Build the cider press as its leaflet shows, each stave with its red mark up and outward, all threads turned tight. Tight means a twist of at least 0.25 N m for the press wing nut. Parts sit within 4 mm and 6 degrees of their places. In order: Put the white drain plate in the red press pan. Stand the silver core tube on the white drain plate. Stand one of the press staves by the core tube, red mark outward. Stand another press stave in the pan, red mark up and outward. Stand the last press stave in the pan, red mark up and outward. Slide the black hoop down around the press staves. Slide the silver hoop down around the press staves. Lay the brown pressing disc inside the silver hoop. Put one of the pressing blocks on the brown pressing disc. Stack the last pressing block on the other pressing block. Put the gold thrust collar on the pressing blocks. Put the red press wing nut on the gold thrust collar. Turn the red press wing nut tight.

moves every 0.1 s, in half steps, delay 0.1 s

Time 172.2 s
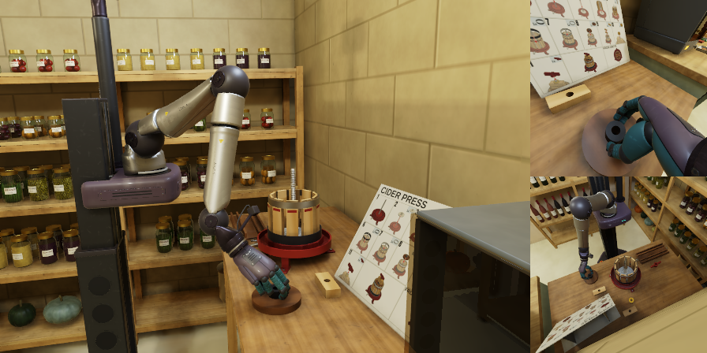C511 R502616474532591528565500424037t515521624i524572625m506573625r490540565l479539559e477488502

Rt500498501r500500501
Rt500498500i500501500m500495500
Rm500495500
Rm500495500
Rt500505500i500498500m500499500
Rt500511498i499495499m499496498r500500497l500500498
Rt501515497i499492498m499494497
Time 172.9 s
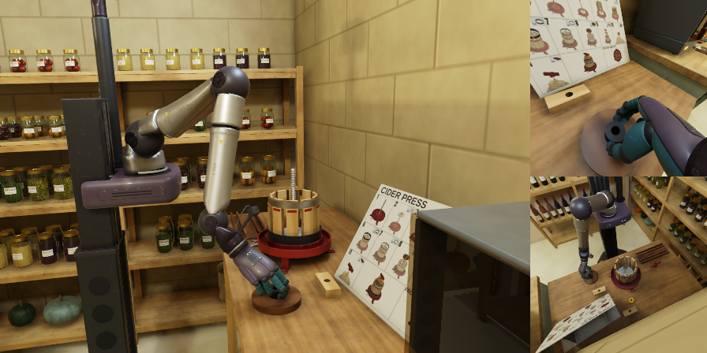C511 R502616474532591527565500424035t515520624i524571625m507569625r490540566l479539560e477488502

Rt501514497m499493497r500500497l500500497
R496496502m500492498r500500497
R496476502r500500497l501501498
R498448506500498500500r500500497l501501498
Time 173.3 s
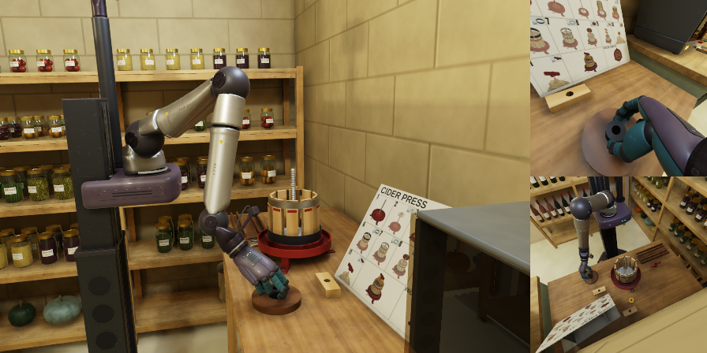C511 R502616474532591528565500424032t515522624i524570625m506569625r490540562l479539556e476487503

R504410516500492500500t501512498i499494499m500494498r500500497l501501498
R509382534500486500500t501513497m499493498l500500498e447388547
R513368550500478500500r500501497l500500498e430378556
R514366564500474500500l500500498e418380562
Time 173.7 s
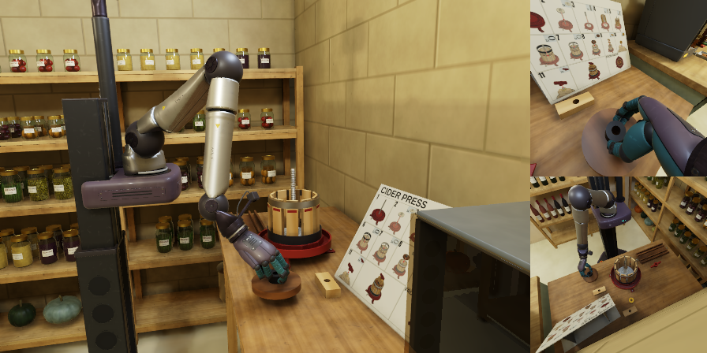C511 R503601478530591529569500428032t515522624i523570625m506569625r490540559l479540554e468470509

R516370574500468500500m500493498
R518374581502466500500
R522378587502462500500r499501499l500501499
R523380589500462500500
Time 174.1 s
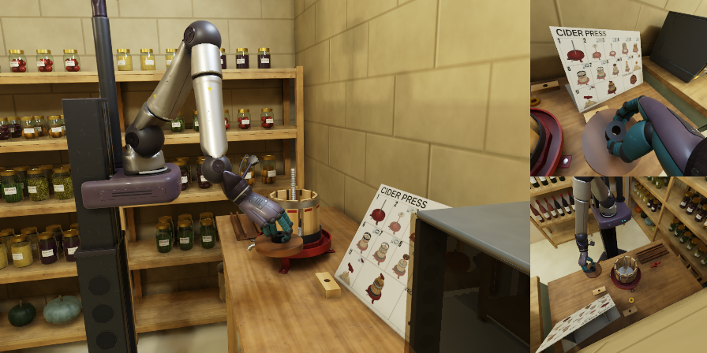C511 R506579491524591534581500442032t515522624i523570625m506569625r490541557l479540552e451451519

R523382593500460500500
R523386597500460500500r500502499
R525390601500458500500
R525392603502456500500
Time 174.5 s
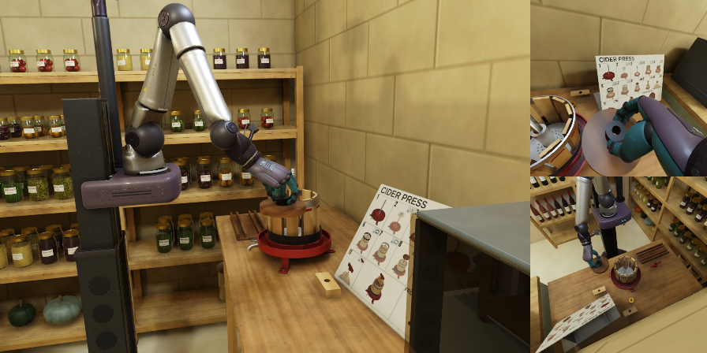C511 R510559508516591539593500463032t515522624i523570625m506569625r490543556l478541551e434441529

R527396605502454500500
R527402609502452500500
R529410615500450500500
R529426619500450500500
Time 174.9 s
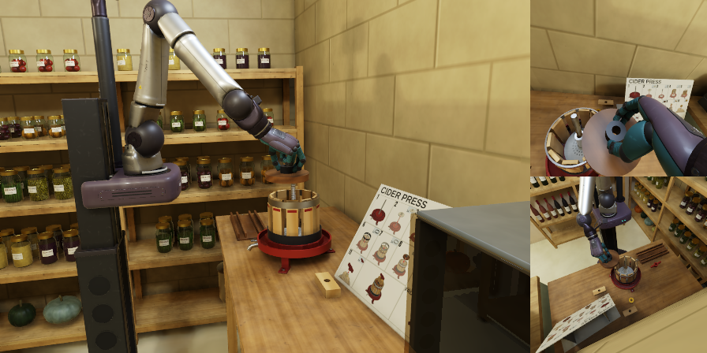C511 R515541526504591542599500490032t515522624i523570625m506569625r490543556l478541551e425438536

R527466609500454500500
R521510591502462500500t500513498
R514536556502476500500
R507540526
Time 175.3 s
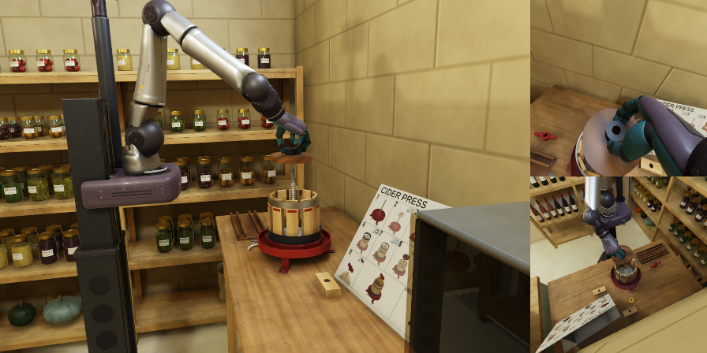C511 R519537545493591541599501516032t515522624i523570625m506569625r490543556l478541551e430439537

R500524506
hold
hold
R498500498
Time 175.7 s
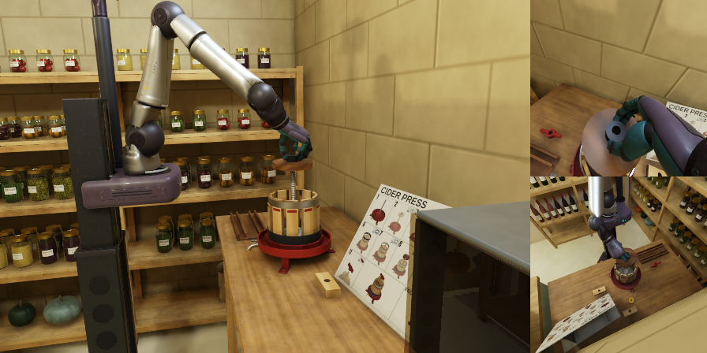C511 R520541547492591542598500518032t515522624i523570625m506569625r490543556l478541551e432440536

hold
hold
R498498500498500500500
R498500500496500498500
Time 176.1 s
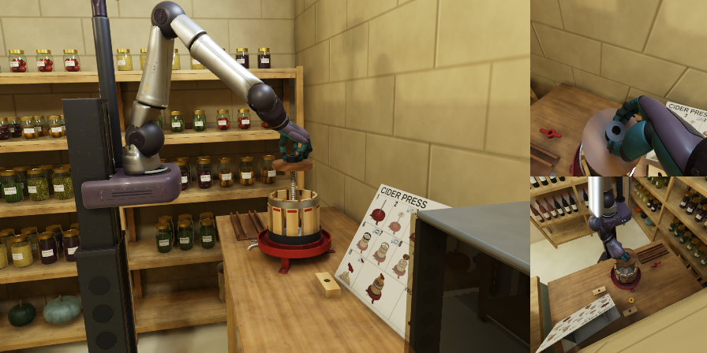C511 R520541547492591541598500518032t515522624i523570625m506569625r490543556l478541551e432440536

R498508500
R498518500
R498542498
R498566498
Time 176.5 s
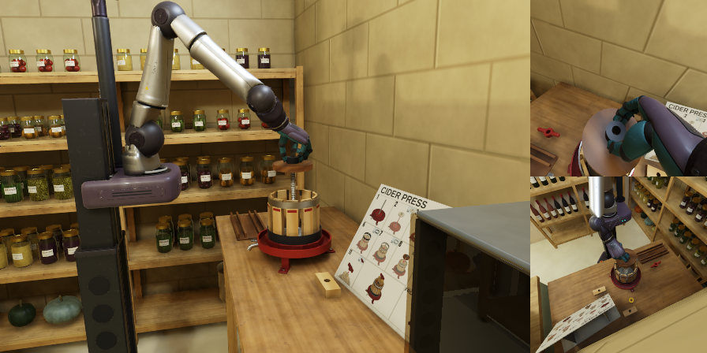C511 R520545547493591540598500518032t515522624i523570625m506569625r490543556l478541551e434440536

R498590498
R498600500
R498600498
R496592500
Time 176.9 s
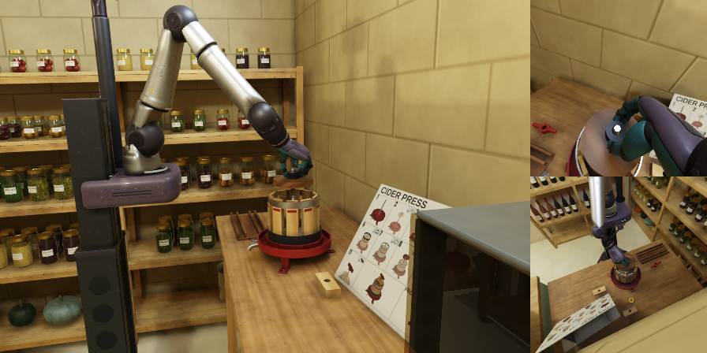C511 R520559547492591540598500519032t515522624i523570625m506569625r490543556l478541551e446446532

R496572500500500500500
R496548500
R498524498
hold
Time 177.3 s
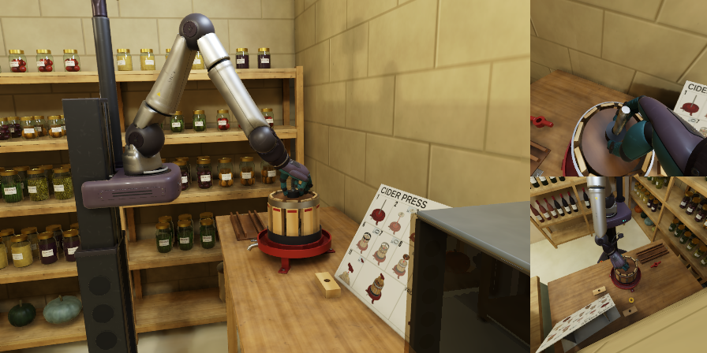C511 R520571547492591540598500519032t515522624i523570625m506569625r490543556l478541551e454450529

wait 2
R498502500t500507499i500497500m500497499
Rt499500500i500499500m500499500
Rt500498500i500502500m500502500
Rt500496500i500504500m500505500
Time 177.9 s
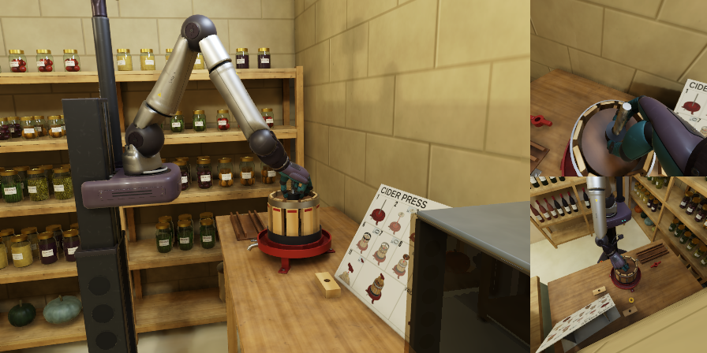C511 R520572547492591540598500519035t515520625i524570625m506569625r490543556l478541551e454451529

Rt500492500i500510500m500511500r500499502l500499502
Rt500493500i500508500m500512501r500497503l500499504
Rt500496500i500504500m500511501r500499505l500499503
Ri500501500m500508501r500499503l501499505
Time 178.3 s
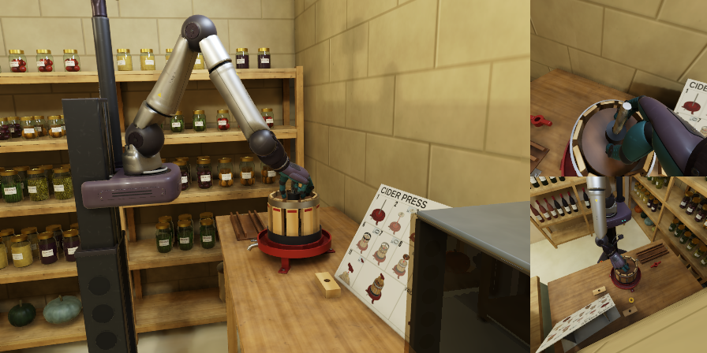C511 R520572547492591540598500519050t514514625i524579625m506578625r490541558l478540554e454451529

Rt501501500m500506501
Rr500499505l501499504
R498484498l500500502
R498460496m500502501r500500504
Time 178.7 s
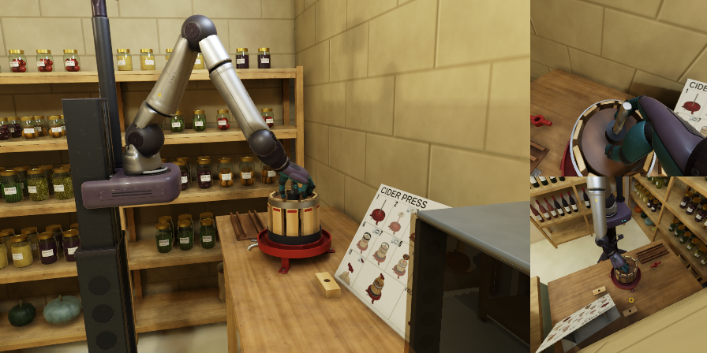C511 R520572547492591540598500519052t515514625i524579625m506583625r490540564l479539559e454450529

R507444474t500499500i500501500
R516448436500500498500m500497500
R527476403500500496500
R533510381498500494500m500497499
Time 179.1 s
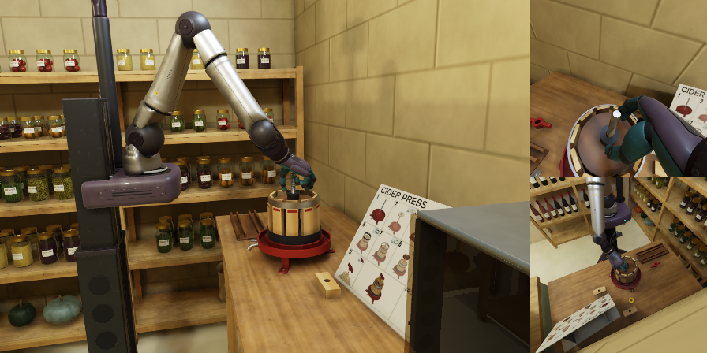C511 R523564538493591540598499519053t515513625i524580625m506582626r490540566l479539559e450448529

R534542377498500494500e552548435
R533562381498500492500m500499500
R529574387498502490500
R529580391498502488500
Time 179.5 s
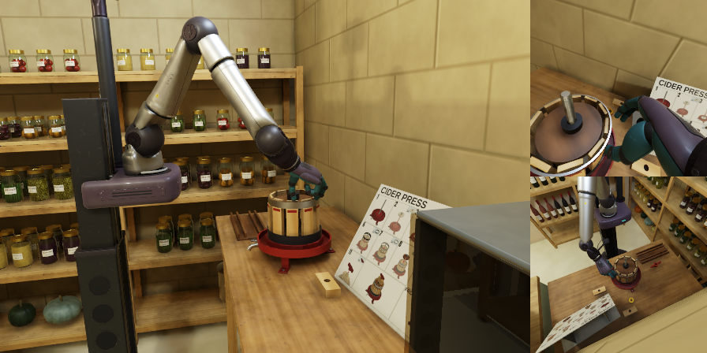C511 R528571520496592539598496519052t515513625i524580625m506581625r490540566l479539559e460458517

R527586397498502488500
R527592401496502488500
R523600409496502488500
R520606417496502486500
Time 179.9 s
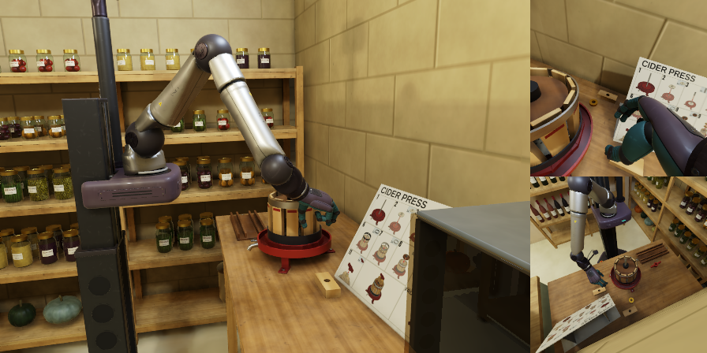C511 R534587501503592538598489518052t515513625i524580625m506580625r490540566l479539559e468473504

R516610430498502488500e526606427
R511608450498502490500
R507590470
R502566488
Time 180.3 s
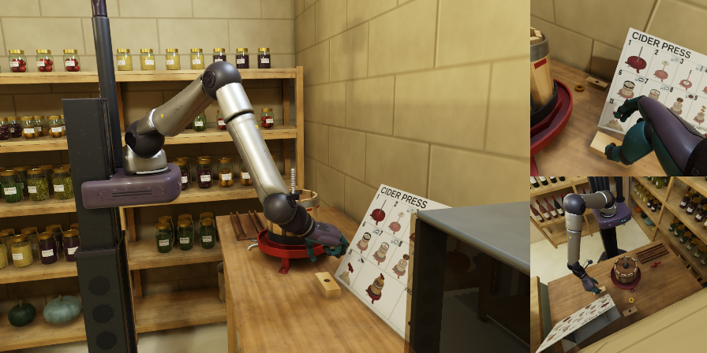C511 R537608489509592537597483517052t515513625i524580625m506580625r490540566l479539559e473491493

R500538496
hold
hold
R498500502
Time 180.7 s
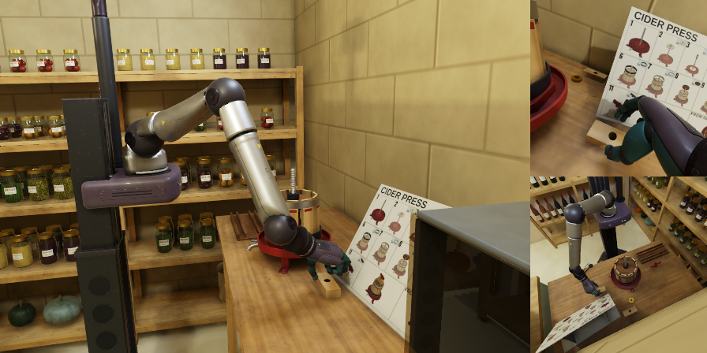C511 R537613488510592537597483517052t515513625i524580625m506580625r490540566l479539559e474495492

hold
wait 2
R498516502t500504500i500496500m500495500
R498534500i500498500m500498499
R498542500t500504500i500496500m500496500
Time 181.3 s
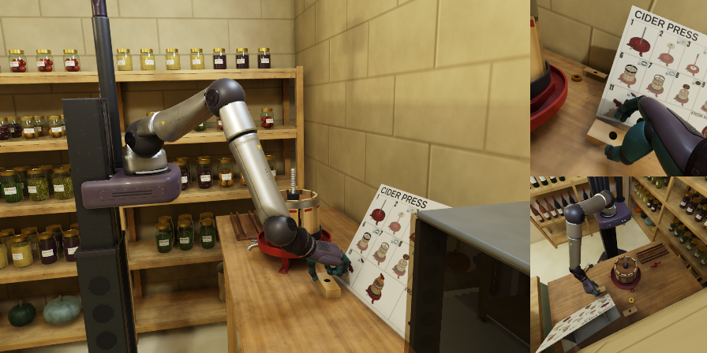C511 R537616489510592537597483517047t515516625i524578625m506577625r490540566l479539559e474498492

R498536500t500504500m500498500
R498520502t500500499i500500501m500501500
R498510502t499500500i500499500m500499500
Rt500499500
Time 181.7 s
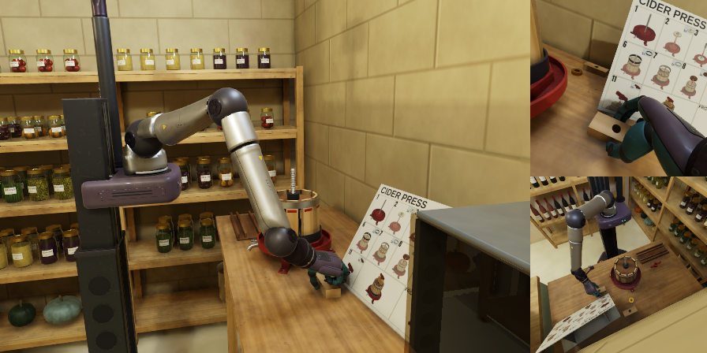C511 R537620489510592537597483517043t516518624i524577626m506577625r490540566l479539559e475502491

Rt499504500i500494499m500495500
Ri500495500m500495500
Rt499504500i500495500m500495500
Rt499499500i500501500m500495500
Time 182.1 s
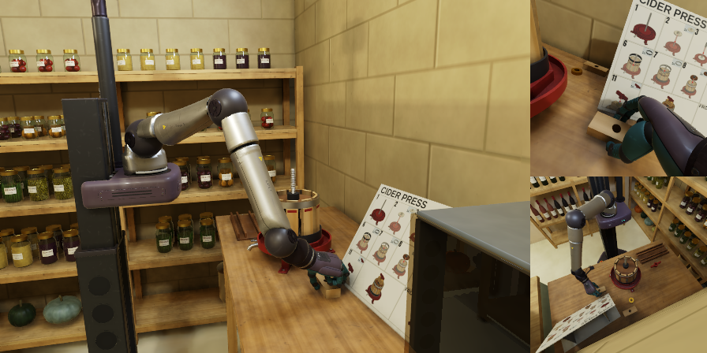C511 R538620488510593537597483517038t516519625i524572626m506571626r490540566l479539559e475502491

Rt499504500i500498500m500499500
Rt500509499i499496499m500498499r500500498l500500499
Rt500515497i499493499m500496498r500500497l501500497
Rt500514497m500495498
R498496502t500514497i500493499m500493498r500500497
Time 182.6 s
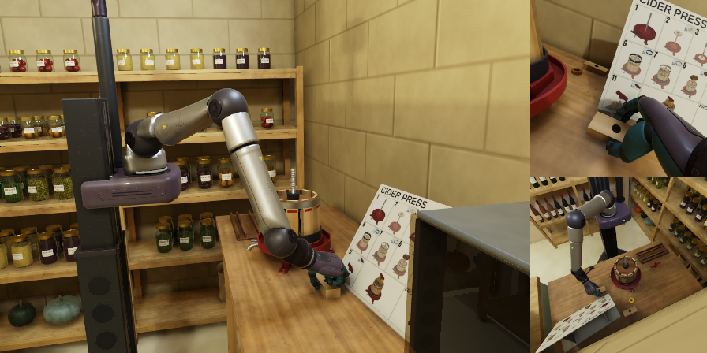C511 R537620488510593537597483517036t516521624i523572625m506571625r490540564l479540557e475502491

R498478502r500500497l500500498
R498452502l500500498
R496416506t500509499i499495499m500495499r500500497l500501498
R494388514l500501498e475406525
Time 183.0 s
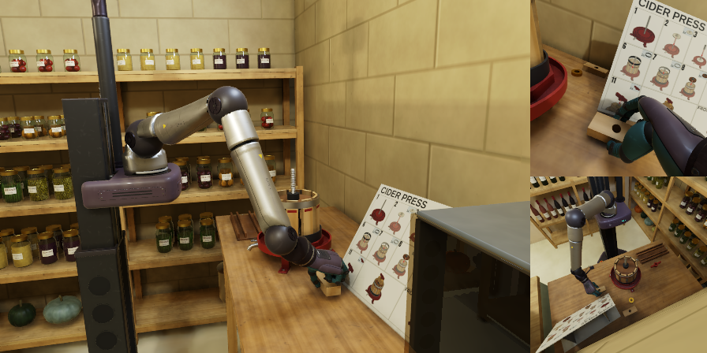C511 R537616489510593537597483517036t515521624i524572626m507571625r490540561l479540555e474496492

R493372530t501510499r500501497l500501498e469390537
R493370546t501512498i499494499l500501498e465388547
R496374562t502514497m499494498l500501498
R502378574r499501499
